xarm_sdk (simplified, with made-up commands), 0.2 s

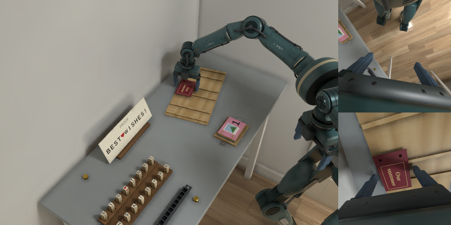R 402 -639 26, 0 -1 -100, -79 62 -1, 95. L 283 53 320, 0 0 -100, 0 100 0, 110. Base. Camera 880 534 1155, -22 -66 -72, -95 32 0
right.set_servo_cartesian([401.6, -639.3, 26.5, -179.7, -0.3, -128.1])
right.set_gripper_position(736)
left.set_servo_cartesian([283.4, 52.9, 319.6, -179.9, 0.0, -180.0])
left.set_gripper_position(850)
base.move(0.0, 0.0, 0.0)

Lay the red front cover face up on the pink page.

right.set_servo_cartesian([401.7, -639.2, 26.3, -179.7, -0.3, -128.1])
right.set_gripper_position(574)
left.set_servo_cartesian([283.5, 53.0, 319.6, -179.9, 0.0, -180.0])
